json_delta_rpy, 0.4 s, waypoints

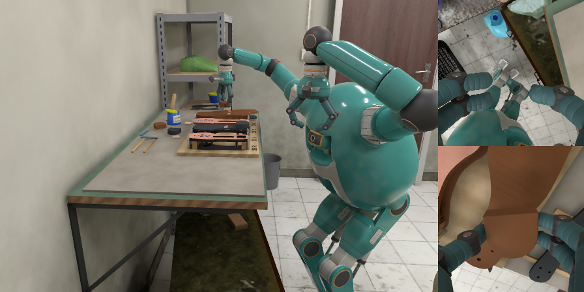R 360 -474 127, 0 0 -100, 14 -99 0, 47, tips 0 -32 145, 12 33 146, -12 32 146. L 367 273 199, 0 0 -100, 65 -76 0, 35, tips 0 27 130, 12 -26 131, -12 -26 131. Base. Camera 882 1063 466, -29 -90 -33, -95 30 -1

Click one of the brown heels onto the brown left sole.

{"right": {"position": {"x": 0.5, "y": 0.0, "z": 0.0}, "rotation": {"roll": 0.0, "pitch": 0.1, "yaw": 0.0}, "grip": 0.26, "thumb": {"thumb_x": 0.0, "thumb_y": 31.4, "thumb_z": -12.2}, "index": {"index_x": 0.0, "index_y": -26.9, "index_z": -8.0}, "middle": {"middle_x": 0.0, "middle_y": -26.9, "middle_z": -8.0}}, "left": {"position": {"x": 0.5, "y": -0.1, "z": -0.2}, "thumb": {"thumb_x": 0.0, "thumb_y": -0.4, "thumb_z": -0.1}, "index": {"index_x": 0.0, "index_y": 0.7, "index_z": -0.1}, "middle": {"middle_x": 0.0, "middle_y": 0.5, "middle_z": -0.1}}, "base": {"forward": 11.9, "left": 40.0, "turn_left": -4.3}}
